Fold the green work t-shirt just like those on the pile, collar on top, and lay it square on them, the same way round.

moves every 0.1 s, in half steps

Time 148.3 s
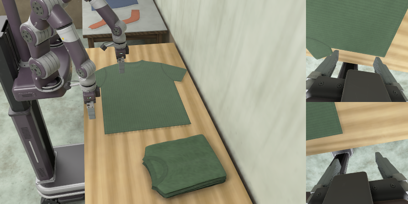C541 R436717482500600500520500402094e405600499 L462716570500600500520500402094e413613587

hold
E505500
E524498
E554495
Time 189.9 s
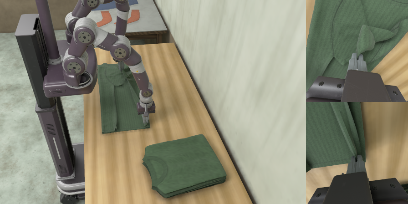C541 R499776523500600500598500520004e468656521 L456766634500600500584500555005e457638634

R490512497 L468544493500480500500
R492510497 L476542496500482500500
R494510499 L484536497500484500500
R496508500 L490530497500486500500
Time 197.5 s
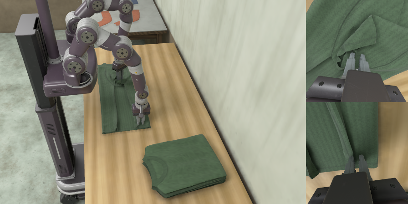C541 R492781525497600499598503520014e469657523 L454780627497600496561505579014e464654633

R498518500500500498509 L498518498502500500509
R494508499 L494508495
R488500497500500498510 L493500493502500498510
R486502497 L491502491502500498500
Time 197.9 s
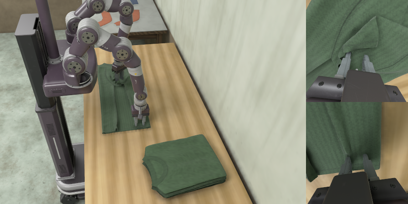C541 R491782524499600500598501520032e470659523 L454782626498600497561503579033e465656631

R486502497500500500510 L491502491502500498510
R486500497500500500500 L491500491
R486500497500500500509 L491500491500500500509
R486500497500500500500 L491502491
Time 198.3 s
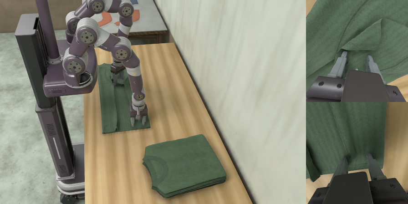C541 R489782524499600500598501520051e469659523 L452782624498600498561502579052e465656629

R486500499500500500510 L491502491500500498510
R486500499 L489500489
R486500497500500500509 L491500491500500500509
R486500497 L491500491
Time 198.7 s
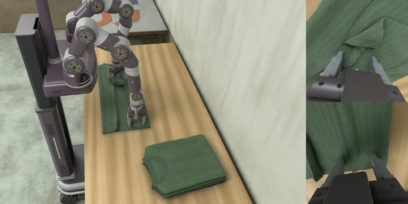C541 R487782523500600500598500520070e468658522 L451782623500600499561501579071e465657627

R486500499500500500509 L491500491500500500510
R486500497 L491500491
R488500497 L493500491
L495500493
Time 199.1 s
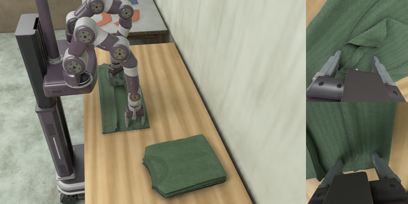C541 R485782523500600500598500520080e467658522 L450782621500600499561501579081e465657625

R494500499500500502500
hold
hold
R496484500500502500500 L496484500500502500500
R498468500500504500497 L496468500500506500496
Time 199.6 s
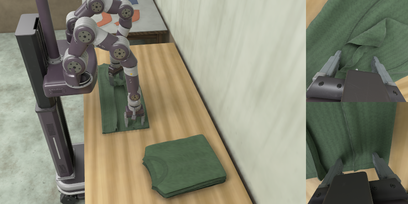C541 R484781523500600500598500519079e466656522 L450781621500600500561500579080e465656625

R500458500500510500500 L498458498500510500500
R500454500500516500494 L500454498500516500492
R504454502500524500500 L504456498500526500500
R508458505500532500493 L507458495500534500493
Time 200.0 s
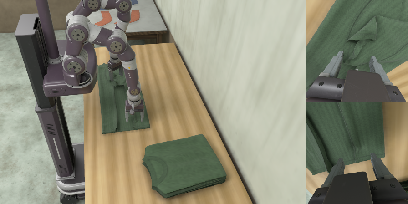C541 R484771523500600500600500507071e463648522 L450771620500600500571500570071e463646623

R513460507500534500500 L511458491500538500500
R517460510500534502493 L517460487500538500493
R523460510500536502500 L521462486500536500500
R527464512500536500495 L524464484500536500495
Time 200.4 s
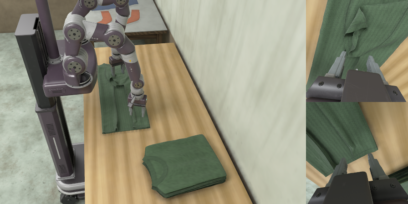C541 R488764525500600500599500483057e462641523 L453763618500600500587500550057e460636619

R525470512500530500500 L524470484500532500500
R521476512500524500500 L521478486500526500500
R513486507500514500500 L513486491500516500500
hold
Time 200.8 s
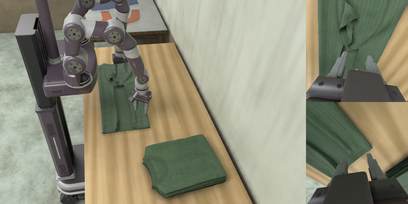C541 R493758527500600500593500462052e462638524 L458757615500600500596500529052e458630615

hold
hold
hold
hold
B496495506
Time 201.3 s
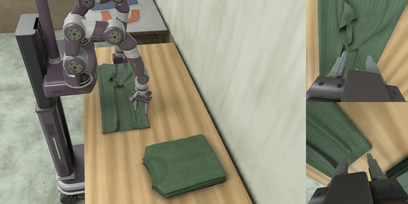C541 R494758527500600500593500462052e462638524 L458757615500600500596500528052e458630615

B489487518
B481478530
B474470541
B469462551
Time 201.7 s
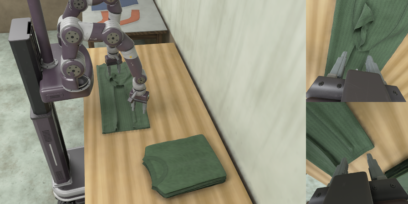C541 R489757526500600499596500472052e459638519 L445757609500600500592500538052e447630609

B465457557
B462453562
B461451565
B461451566
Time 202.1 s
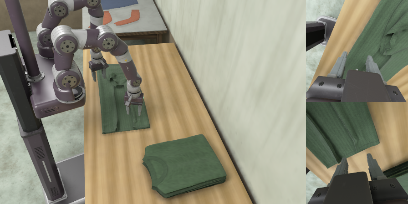C541 R483757520500600499600500491052e454638509 L423757593500600500583500556052e426630595

B462453564
B465457558
B469462550
B474469541
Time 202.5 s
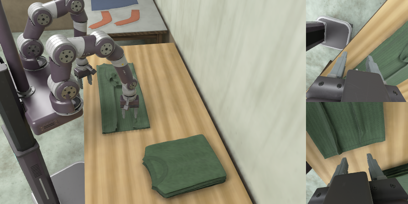C541 R478757514500600500600500508052e452639498 L407757576500600501572500569052e408630578

B481478531
B489486519
L498502506
hold
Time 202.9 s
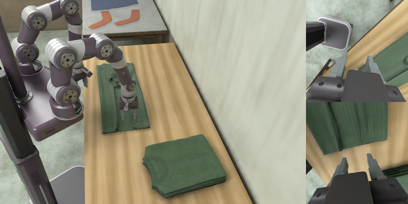C541 R477757513500600500599500513052e452638494 L403757571500600501569500572052e403630571

hold
hold
hold
R498498496
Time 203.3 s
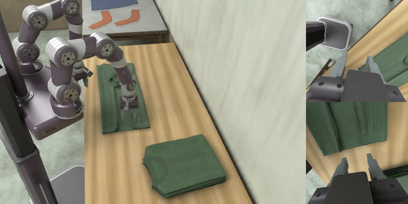C541 R478758513500600500599500513052e452638495 L403757572500600500569500572052e403630571

R503498500500504500500 L503498495500504500500
R509500504500508500500 L510500492500510500500
R513502506500512500500 L514500488500518500500
R517502507500518500500 L517498483500524500500
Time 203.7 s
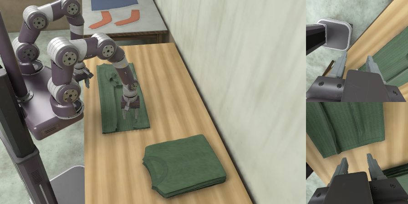C541 R480758514500600499600500507052e453639495 L406757570500600500574500567052e405630569

R521500508500522500500 L523498477500528500500
R523502509501524498500 L527500475500534500500
R525502510501524498500 L528500473498536499500
R526502511500526500500 L528500473498534499500
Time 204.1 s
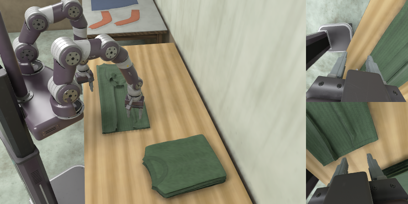C541 R486759517500600500599500487052e456641496 L413757564500600500590500543052e409631563

R522504510500526500500 L526500474500534500500
R520504509501526498500 L524502473500534500500
R520504509501526498500 L525502471500534500500
R519504508500524500500 L525500471501534498500
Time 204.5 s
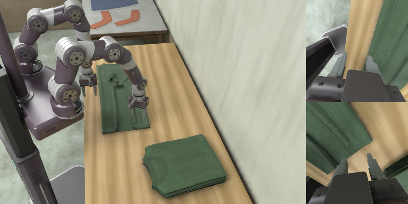C541 R491760519500600500594500467052e459644497 L419758557500600500598500518052e412631557

R516504509500524500500 L524500473500536497500
R514504508500526500500 L524502473500536500500
R513504506501526498500 L525502471500534500500
R511504508500524497500 L523502470500534500500
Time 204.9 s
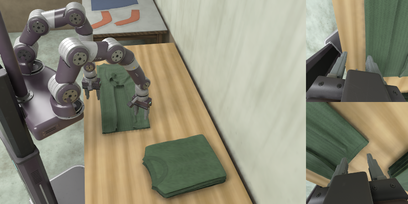C541 R494761520500600500587500451052e461647498 L424759552500600500600500494052e415632550

R508506506498524499500 L522502469500534500500
R507506505500526500500 L522502469500534500500
R507504505501524498500 L522504469500534500500
R505506503500522500500 L520504468500534500500
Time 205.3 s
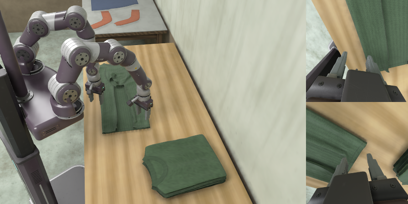C541 R496763522500600500576500435052e463649499 L430759545500600500595500468052e418634544

R504506505500522500500 L517504468500534500500
R502506504500522500500 L520504468500536497500
R502506504501522498500 L519506467498536499500
R502508504501522498500 L517508465500534500500
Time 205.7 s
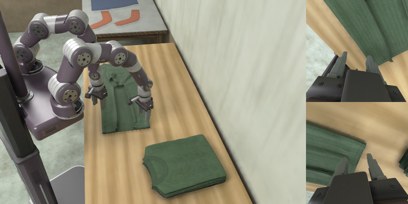C541 R498765523500600500562500422052e464651500 L435761537500600500580500441052e420636538

R502510504500522500500 L519510467500534500500
R502508504500522500500 L517512465498534499500
R499508504500522500500 L517514465498534499500
R499510504500522500500 L517516465500534500500
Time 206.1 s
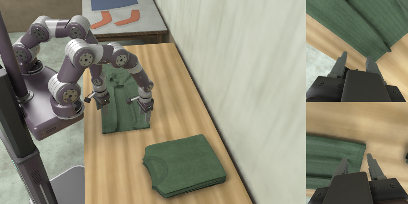C541 R499768524500600500548500412052e465653501 L439764529500600500562500421052e422639531

R499510504500522500500 L515518464500534500500
R499510504500522500500 L514518463498534499500
R499510504500522500500 L512520465498534499500
R498510503501522498500 L512520465498534499500
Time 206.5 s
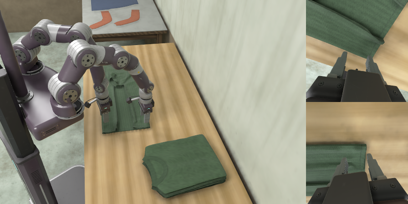C541 R499771525500600500532500405052e466656502 L443769521500600500539500408052e424644525

R497508505500518497500 L513518468498530499500
R495508504498516499500 L510514472500526500500
R498506503500512500500 L507510480501518498500
R499502502500508500500 L505506486500512497500
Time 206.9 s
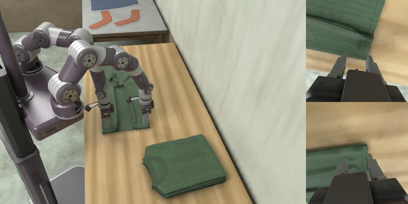C541 R499772525500600500521500402052e466658503 L446772515500600500522500402052e424649520

R497500500 L500504493498506499500
hold
L497498500
L497498500500500500500
L497498500
hold
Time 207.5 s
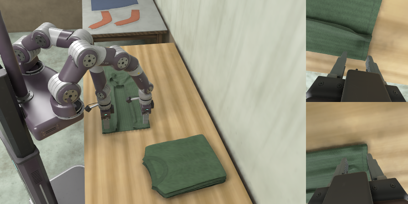C541 R499773525500600499520499402052e466658503 L446773515500600500520500402052e425649520

hold
hold
R494498501 L496498502
hold
R497498500
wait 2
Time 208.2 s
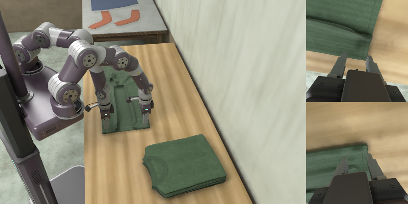C541 R499773526500600499520499402052e466658503 L446773515500600500520500402052e425649520

R497508500 L497508500
R497520500 L497520500
R498526503 L497526500
R499526504 L497528500
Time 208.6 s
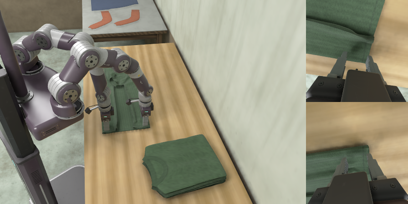C541 R498778526500600499520499402052e467662504 L446777515500600500520500402052e426653520

R498524503 L500526500
R499522502 L497524500
R497516500 L497518500
R497512500e497516498 L497512500e503508500
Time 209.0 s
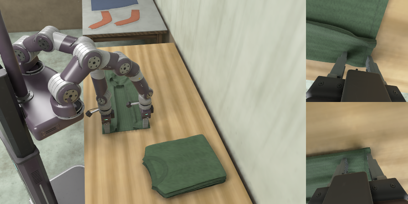C541 R499782526500600499520499402052e467666505 L446782515500600500520500402052e427658520

hold
hold
L497506500
hold
hold
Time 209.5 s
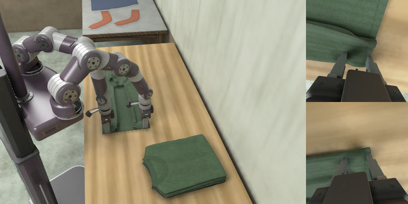C541 R499782526500600499520499402052e467667505 L446782515500600500520500402052e427658520

R498504503502500501493 L496506502500500500493
R497506505502500501490 L495506507500500500490
R495506507500500500495 L496506509502500501495
R495504507500500500490 L496506509502500501490
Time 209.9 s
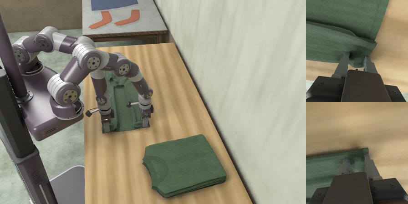C541 R499782527500600500520500402040e467667505 L446782515500600500520500402040e427658520

R495506507 L496506509
R495506507500500500496 L496506509500500500496
R494504508 L495506511
R494506508500500500494 L493506510502500501494
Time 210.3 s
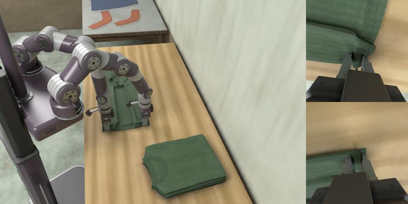C541 R498782528501600500520499402029e466667506 L446782517501600500520499402029e427658521

R495506507 L493506510
R495504507502500501493 L494506508500500500493
R495506507 L494506508
R495506507500500500491 L495506511500500503491
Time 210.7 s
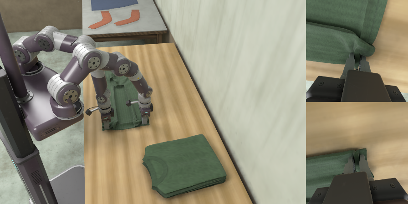C541 R498782530501600500520500402017e466668506 L445782518501600500520499402017e427658522

R493504510500500500491 L492506514500500503492
R494504513500500500495 L492506514500500500495
R495506511500500500495 L492506511500500500495
hold
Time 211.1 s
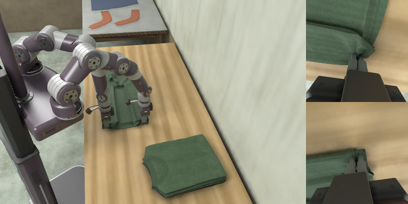C541 R498782532501600500520499402008e466668508 L445782520501600499520499402006e428658524

L495506504
hold
hold
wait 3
R497488500 L494488501
